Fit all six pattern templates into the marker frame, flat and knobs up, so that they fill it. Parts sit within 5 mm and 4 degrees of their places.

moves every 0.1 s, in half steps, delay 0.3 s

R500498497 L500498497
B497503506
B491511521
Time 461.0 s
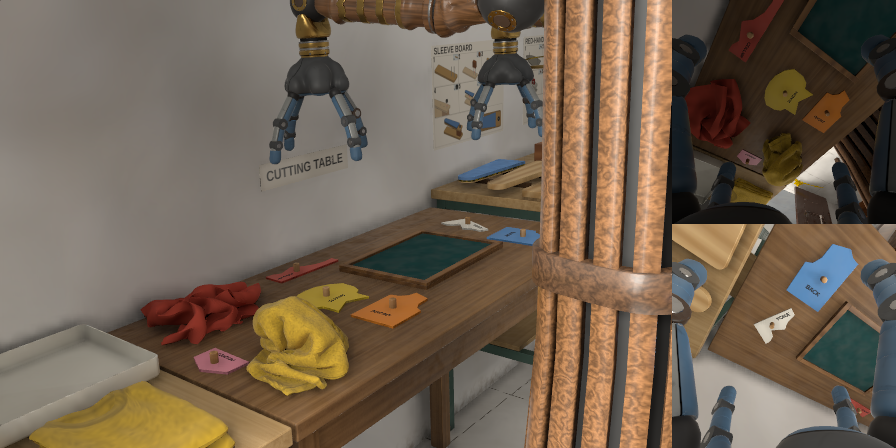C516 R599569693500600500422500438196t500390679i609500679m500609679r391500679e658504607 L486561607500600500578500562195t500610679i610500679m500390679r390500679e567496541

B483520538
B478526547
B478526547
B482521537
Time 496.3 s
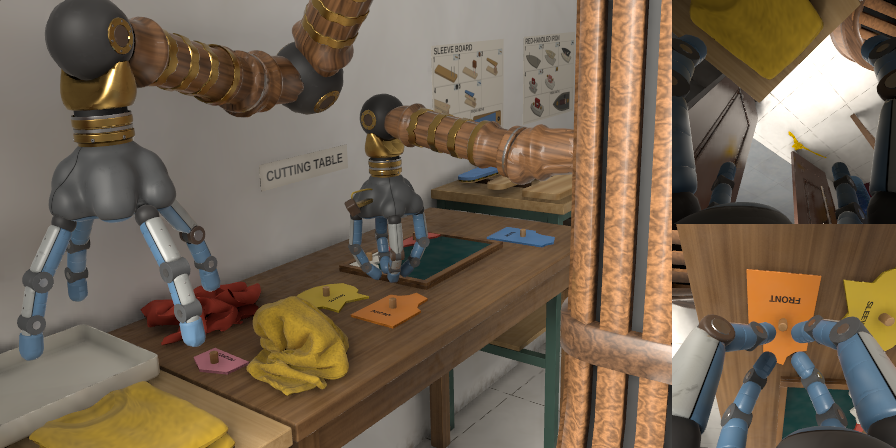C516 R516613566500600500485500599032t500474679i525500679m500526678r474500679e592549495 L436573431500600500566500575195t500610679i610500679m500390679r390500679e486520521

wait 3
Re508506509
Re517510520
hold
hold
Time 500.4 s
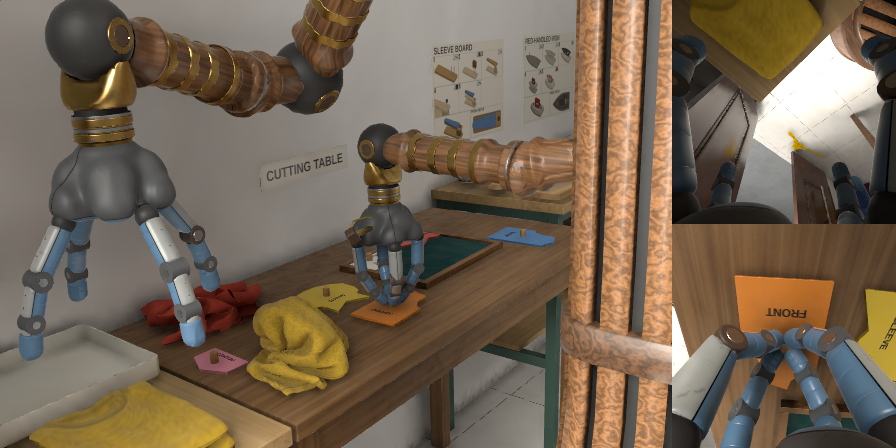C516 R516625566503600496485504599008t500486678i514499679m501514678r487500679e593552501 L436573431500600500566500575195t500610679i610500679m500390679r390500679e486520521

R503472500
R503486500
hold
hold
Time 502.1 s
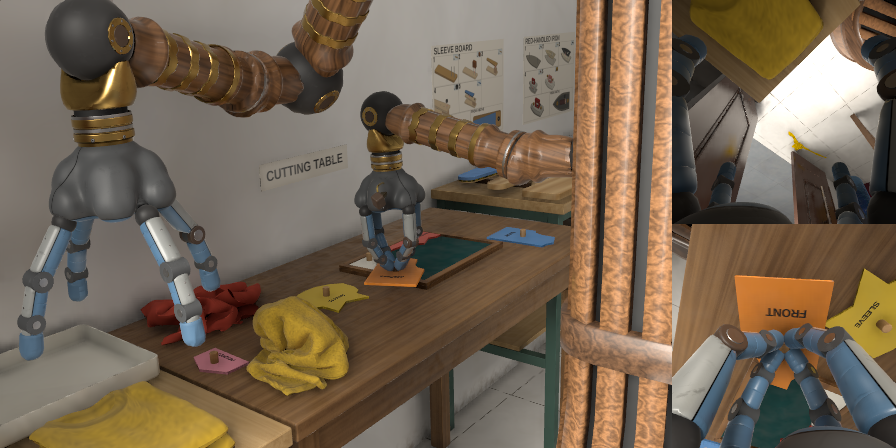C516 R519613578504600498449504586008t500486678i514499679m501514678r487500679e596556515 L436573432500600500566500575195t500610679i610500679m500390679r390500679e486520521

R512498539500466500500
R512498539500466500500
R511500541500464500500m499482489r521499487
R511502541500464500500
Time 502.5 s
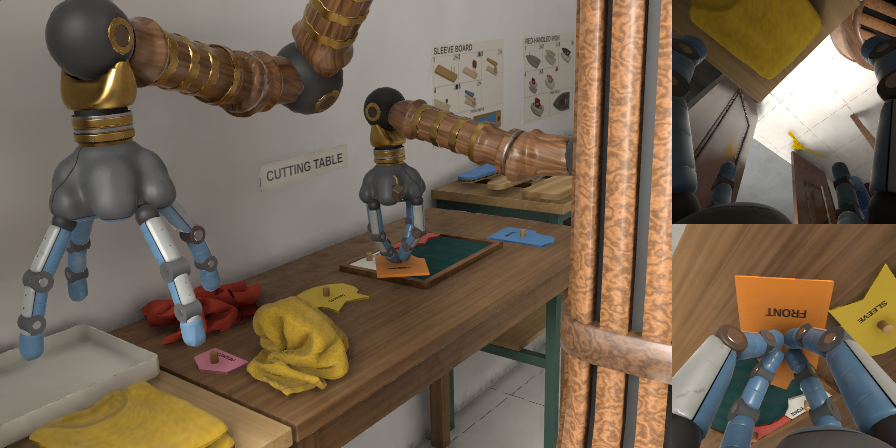C516 R522612588505600499425504566008t500486678i514499679m501514678r487500679e597557522 L436573432500600500566500575195t500610679i610500679m500390679r390500679e486520521

R512502539500466500500
R512504539501466502500
R512506539501466502500
R513506536500466500500
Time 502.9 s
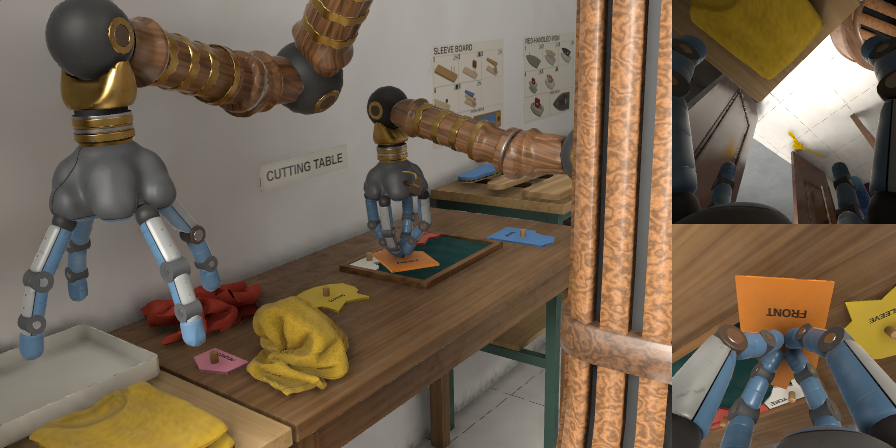C516 R524612598505600500410505543008t500486678i514499679m500514678r487499679e597558529 L437573432500600500566500575195t500610679i610500679m500390679r390500679e486520521

R513508536500466500500
R510510536500466500500
R510508533500470500500
R511506528501474502500
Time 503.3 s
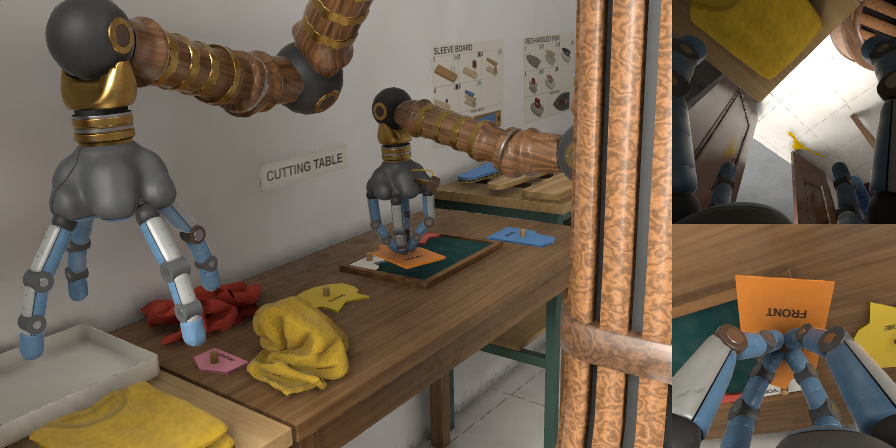C516 R526614606504600501402504517008t500486678i514499679m500514678r487499679e597558533 L437573432500600500566500575195t500610679i610500679m500390679r390500679e486520521

R507504518501480502500
R505502512500488500500
hold
hold
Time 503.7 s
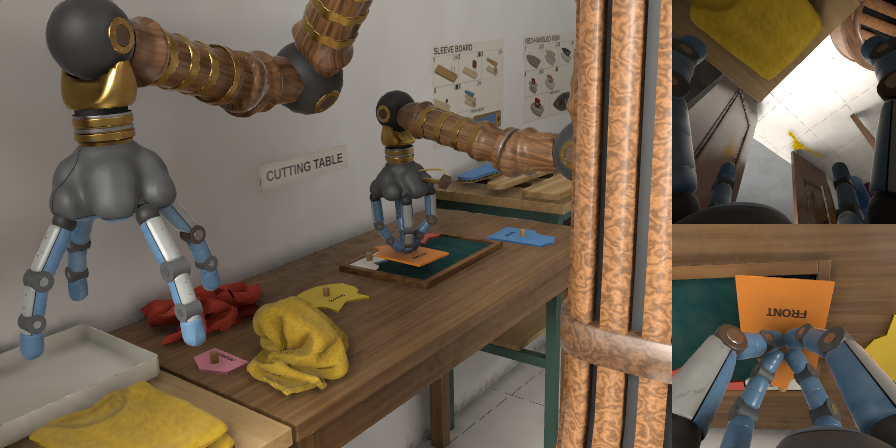C516 R528616614504600502400504493008t500486678i514499679m500514678r487499679e597558538 L437573432500600500566500575195t500610679i610500679m500390679r390500679e486520521

hold
hold
hold
hold
hold
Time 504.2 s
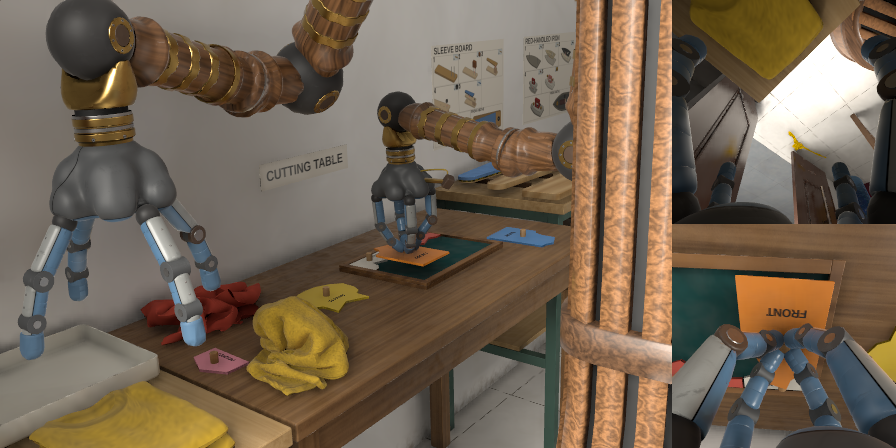C516 R528616616504600502401504488008t500486678i514499679m500514678r487499679e597558539 L437573432500600500566500575195t500610679i610500679m500390679r390500679e486520521

R502512499504498505500
R502524499506496508500
R503522497505498506500
R503516497507500505500
R502514499
R502512499
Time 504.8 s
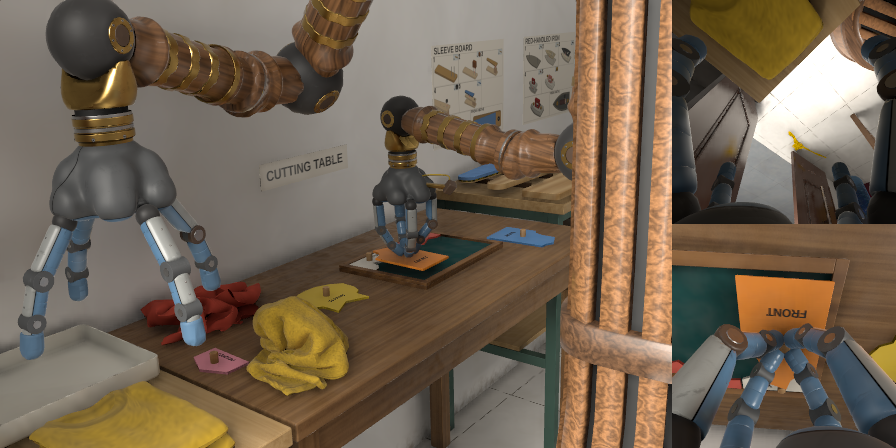C516 R528619616501600504401501487008t500486678i514499679m500514678r487499679e597558535 L437573432500600500566500575195t500610679i610500679m500390679r390500679e486520521

R502506499
R503504497
R503502495
R502500490
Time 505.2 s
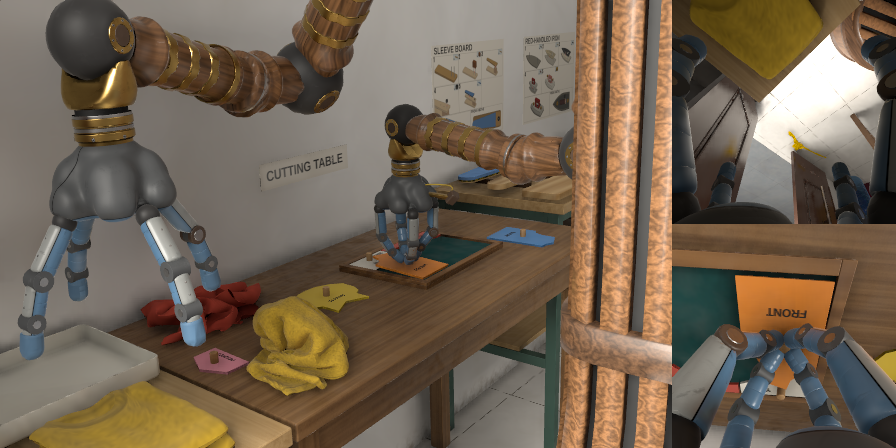C516 R528623616499600507401500487008t500486678i514499679m500514678r487499679e598558532 L437573432500600500566500575195t500610679i610500679m500390679r390500679e486520521

R499500493497500497500
R499504498494500492500
R498504501492498494500
R498500501495498497500
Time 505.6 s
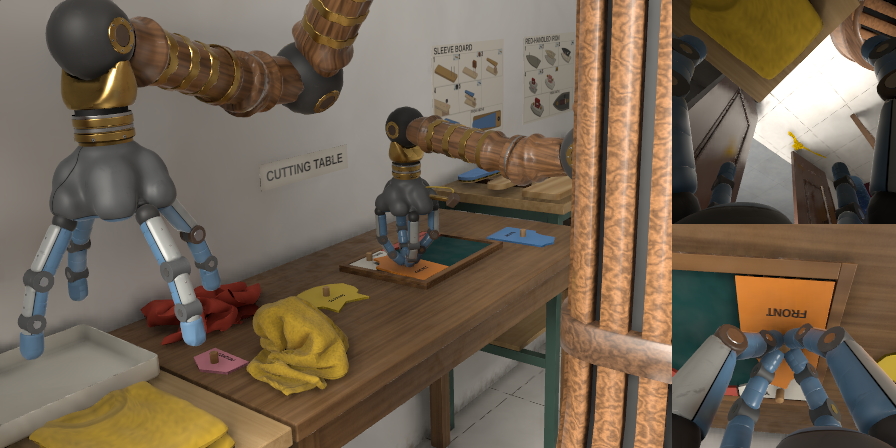C516 R528624615499600507401500487008t500486678i514499679m500514678r487499679e598558531 L437573432500600500566500575195t500610679i610500679m500390679r390500679e486520521

hold
R500498497
hold
hold
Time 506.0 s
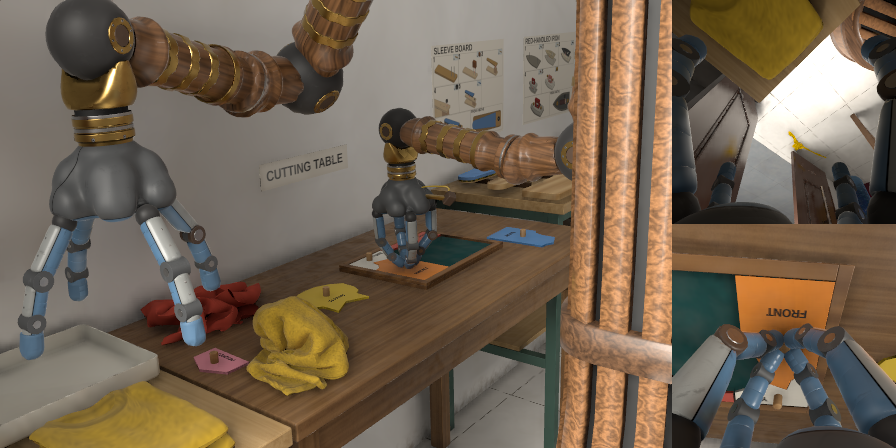C516 R528625615503600503401503486008t500486678i514499679m500514678r487499679e597558537 L436573432500600500566500575195t500610679i610500679m500390679r390500679e486520521

Rt500509495i484500491m499486492r517499490
Rt500503498i494500497m500495497r506500497
Rt500499500i501500500m500501500r499500500
Rt500499500i501500500m500501500r499500500
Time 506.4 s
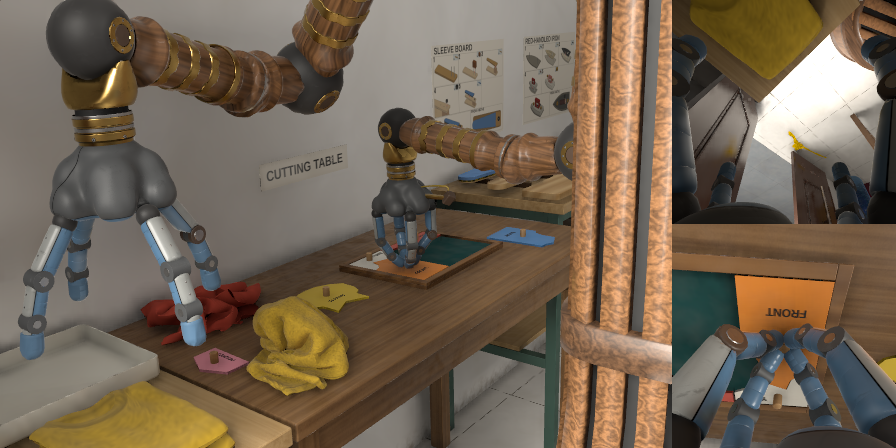C516 R528624615503600503401504486008t500486678i514499679m500514678r487499679e597558537 L437573432500600500566500575195t500610679i610500679m500390679r390500679e486520521

Rt500499500i502500500m500502500r499500500
Rt500498499i502500499m500502499r498500499
Rt500495499i506501499m500506500r493501499
Rt500490500i509501500m500509501r488501499
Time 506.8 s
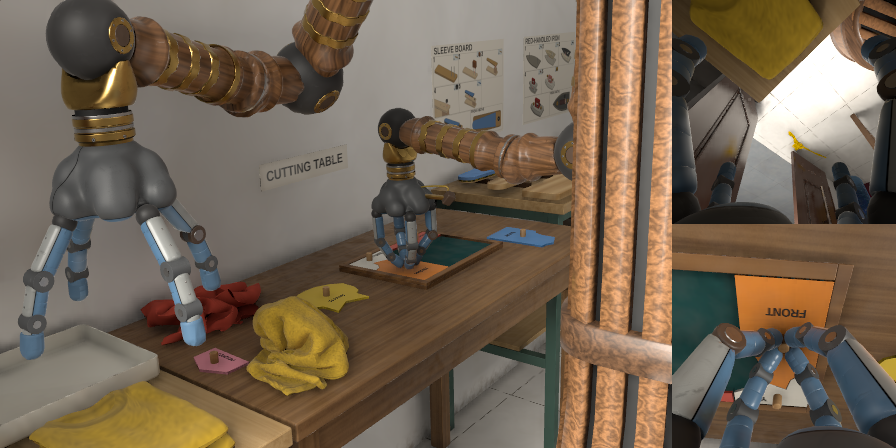C516 R528625615503600503401503486012t500484679i516499679m500515679r484499680e597558537 L437573432500600500566500575195t500610679i610500679m500390679r390500679e486520521

Rt500493501m500508501r491501500
Rt500496501
hold
R503498500i501500500r500500501
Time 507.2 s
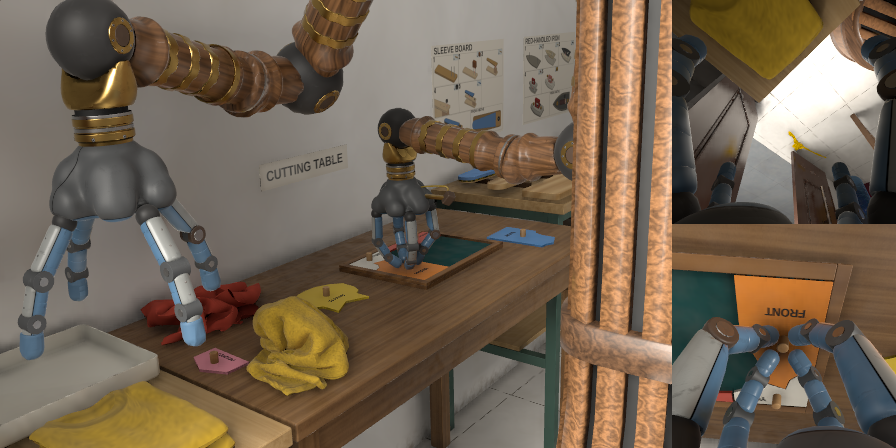C516 R528625615503600503401503486026t500476678i522500678m500522678r477500678e597558537 L437573432500600500566500575195t500610679i610500679m500390679r390500679e486520521

R503496500m500501500
R502486499r501500500
R502476499
R502466499
R504458502
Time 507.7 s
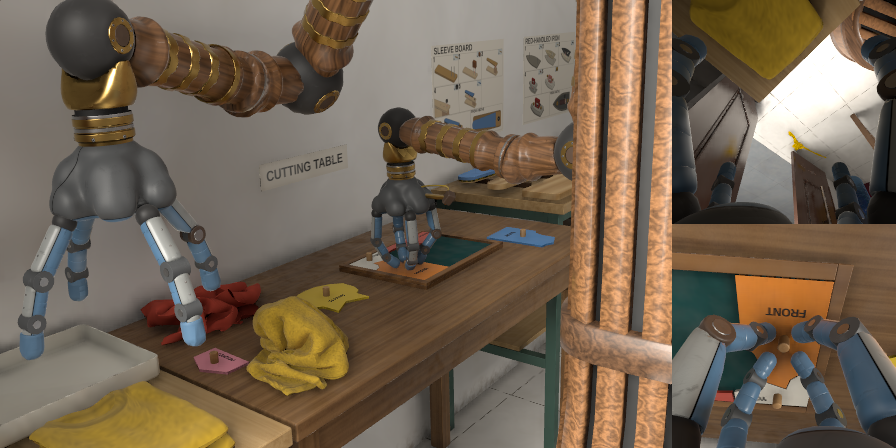C516 R528624615503600503401503486032t500474679i525500679m500525679r473500679e597558537 L437573432500600500566500575195t500610679i610500679m500390679r390500679e486520521

R519454510
R535456523
R557472539
R574486550
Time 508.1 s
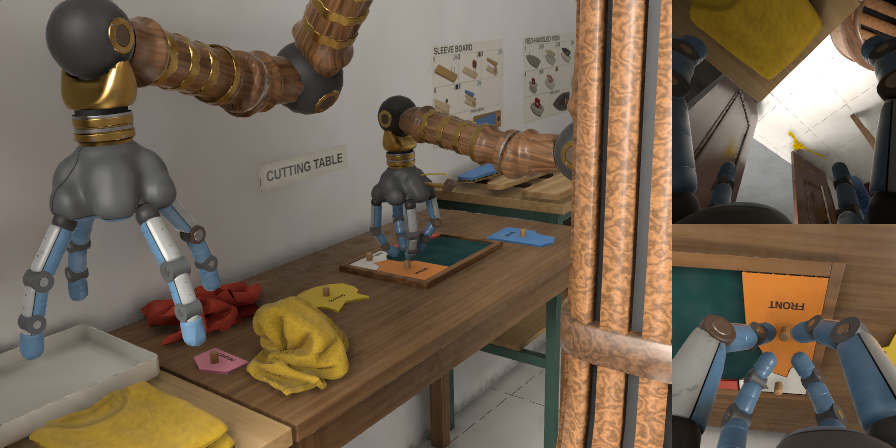C516 R528617615503600503401503486032t500474679i526500679m500526679r474500679e597558537 L437573432500600500566500575195t500610679i610500679m500390679r390500679e486520521

R582492556498500501500
R582494556
R581494555
R581496555500498500500
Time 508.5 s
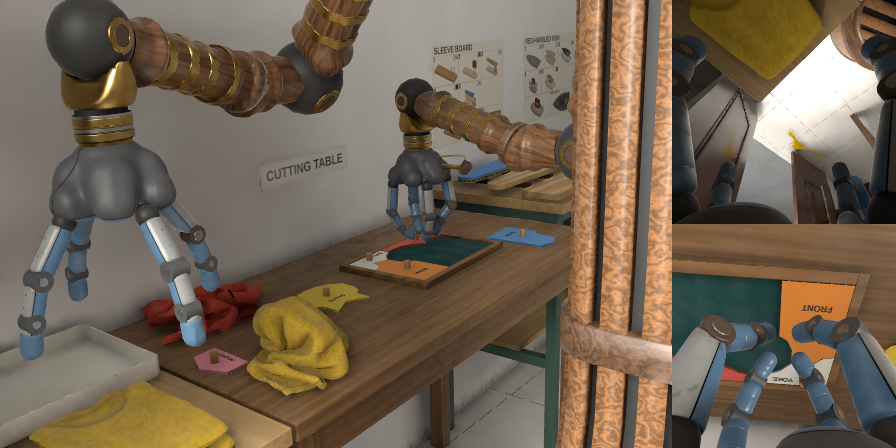C516 R540610623503600503401503486032t500474679i526500679m500526679r474500679e598558538 L437573432500600500566500575195t500610679i610500679m500390679r390500679e486520521

R582496556
R582496556500500500500
R581500555
R581504555
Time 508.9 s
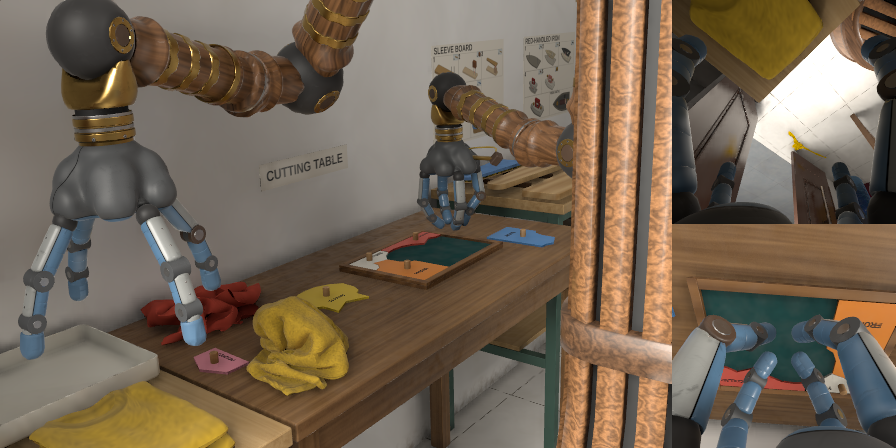C516 R555610634502600502401502485032t500474679i526500679m500526679r474500679e599558541 L437573432500600500566500575195t500610679i610500679m500390679r390500679e486520521

R581504555500500500500
R581506555
R579508553500500500500e522494547
R579508553
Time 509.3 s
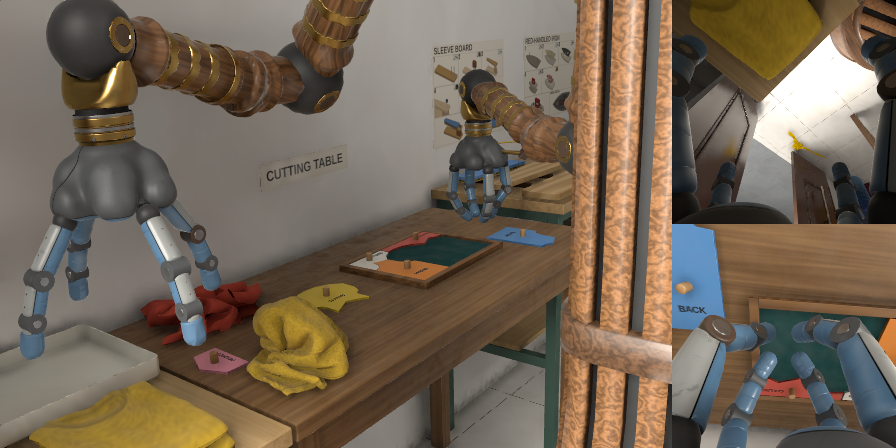C516 R576610648501600501401501484032t500474679i526500679m500526679r474500679e601557548 L437573432500600500566500575195t500610679i610500679m500390679r390500679e486520521

R578508552500500500500
R561506540
R542504527
R528500518
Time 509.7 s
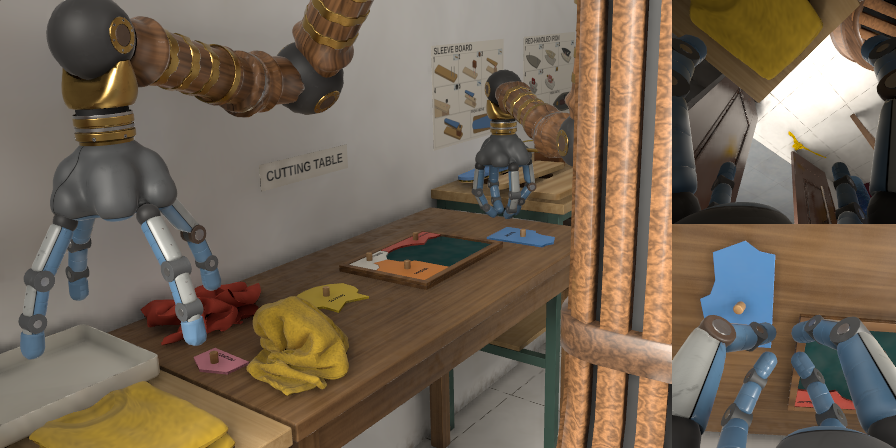C516 R593612661501600500401501484032t500474679i526500679m500526679r474500679e605556558 L437573432500600500566500575195t500610679i610500679m500390679r390500679e486521521

R512498505
hold
hold
hold
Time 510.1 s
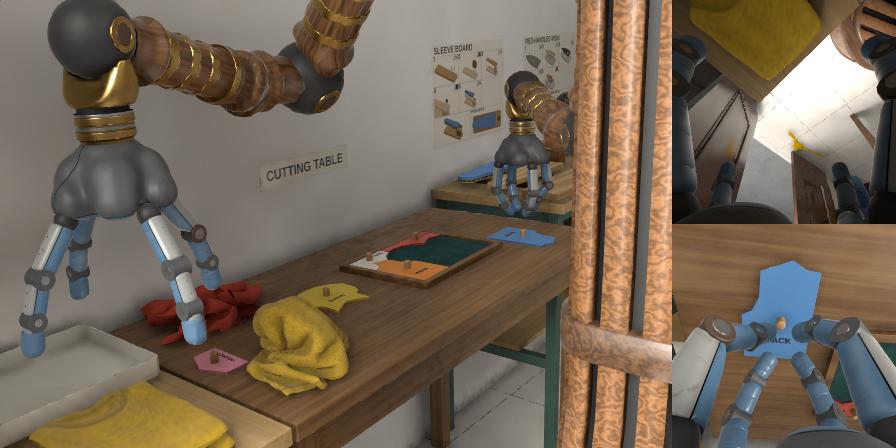C516 R604614668500600500401500484032t500474679i526500679m500526679r474500679e608555565 L437573432500600500566500575195t500610679i610500679m500390679r390500679e486521521

hold
hold
R497498497
hold
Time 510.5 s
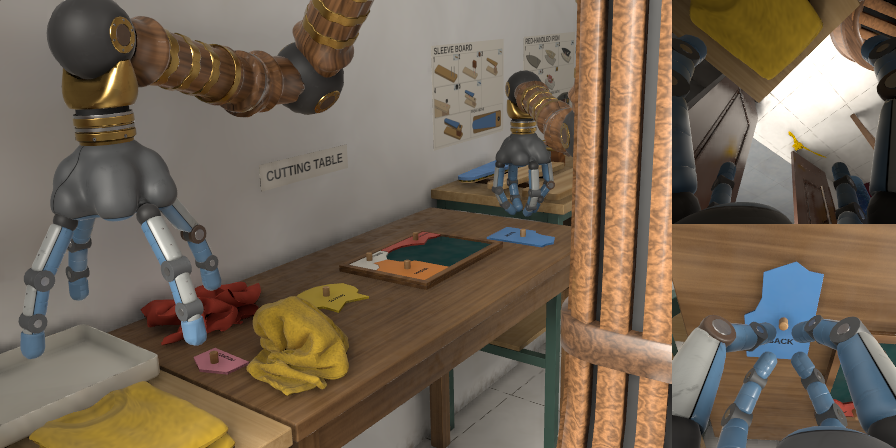C516 R604614668500600500401500484032t500474679i526500679m500526679r474500679e608555565 L437573432500600500566500575195t500610679i610500679m500390679r390500679e486521521

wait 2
R503512497
R503526497
R503536497
R500538497500498500500
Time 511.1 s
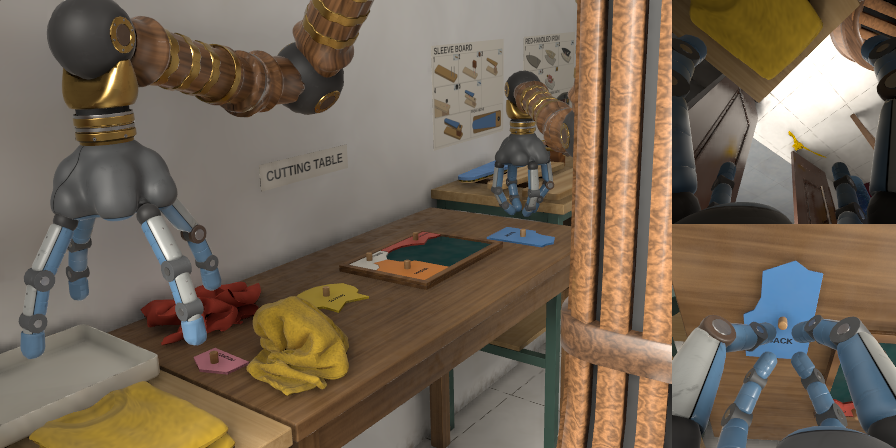C516 R603614668500600500401500484032t500474679i526500679m500526679r474500679e608555565 L437573432500600500566500575195t500610679i610500679m500390679r390500679e486521521

R500536497
R500530497
R500520497
R500512497
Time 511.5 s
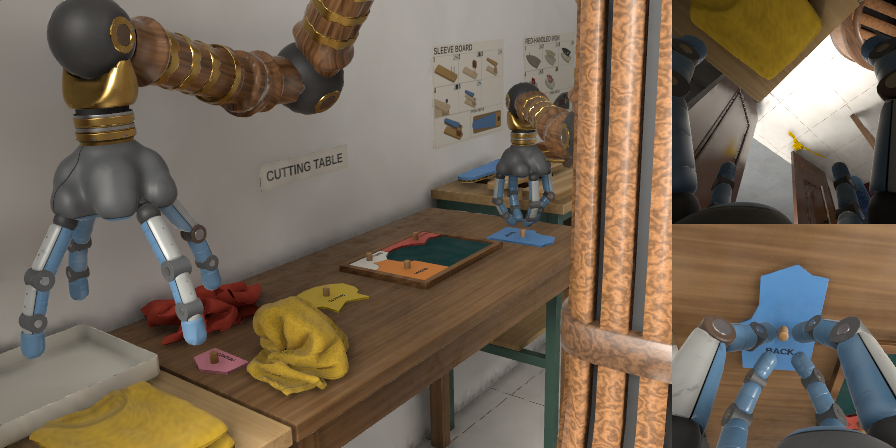C516 R604621668500600500401500483032t500474679i526500679m500526679r474500679e608555564 L437573432500600500566500575195t500610679i610500679m500390679r390500679e486521521

hold
hold
Rt500503500i497500500m500497500r503500500
Rt500505500i495500500m500495500r505500500
